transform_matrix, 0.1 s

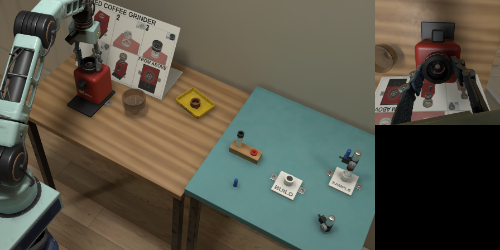R 636 213 962, -1 0 -100, -28 96 1, 58. Base. Camera -372 -720 2177, 58 29 -76, 49 -87 4
matrix: -0.960 -0.278 -0.008 0.636 -0.278 0.960 0.005 0.213 0.006 0.007 -1.000 0.962; gripper: 0.058
base: 0.000 0.000 0.000

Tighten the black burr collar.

matrix: -0.984 0.180 -0.001 0.637 0.180 0.984 0.000 0.213 0.001 0.000 -1.000 0.962; gripper: 0.049
